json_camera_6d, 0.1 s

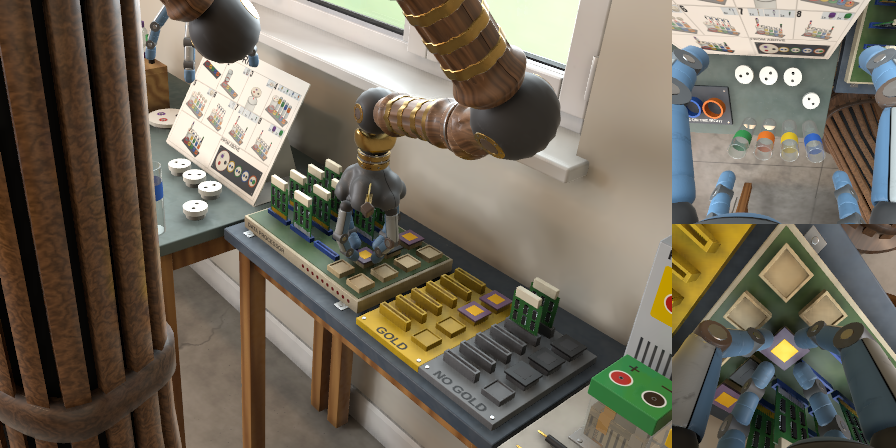R 58 46 1438, -5 86 50, -62 -42 66, 40, tips 0 -30 179, 29 0 179, -1 30 178, -30 0 179. L -284 -356 1567, -5 85 53, 100 8 -4, 195, tips 0 110 179, 110 0 179, 0 -110 179, -110 0 179. Base. Camera 791, 5 -86 -50
{"right": {"position": [0.058, 0.046, 1.438], "rotation": [-0.779, 0.279, -0.561, -0.625, -0.419, 0.659], "gripper": 0.040, "thumb": [0.000, -0.030, 0.179], "index": [0.029, 0.000, 0.179], "middle": [-0.001, 0.030, 0.178], "ring": [-0.030, 0.000, 0.179]}, "left": {"position": [-0.284, -0.356, 1.567], "rotation": [0.071, -0.528, 0.846, 0.996, 0.078, -0.036], "gripper": 0.195, "thumb": [0.000, 0.110, 0.179], "index": [0.110, 0.000, 0.179], "middle": [0.000, -0.110, 0.179], "ring": [-0.110, 0.000, 0.179]}, "base": [0.000, 0.000, 0.000]}

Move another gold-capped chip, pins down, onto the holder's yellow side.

{"right": {"position": [0.058, 0.049, 1.440], "rotation": [-0.779, 0.280, -0.561, -0.625, -0.420, 0.658], "gripper": 0.040, "thumb": [0.000, -0.029, 0.179], "index": [0.029, 0.000, 0.179], "middle": [-0.001, 0.030, 0.178], "ring": [-0.030, 0.000, 0.179]}, "left": {"position": [-0.284, -0.356, 1.567], "rotation": [0.071, -0.528, 0.846, 0.996, 0.077, -0.036], "gripper": 0.195, "thumb": [0.000, 0.110, 0.179], "index": [0.110, 0.000, 0.179], "middle": [0.000, -0.110, 0.179], "ring": [-0.110, 0.000, 0.179]}, "base": [0.000, 0.000, 0.000]}
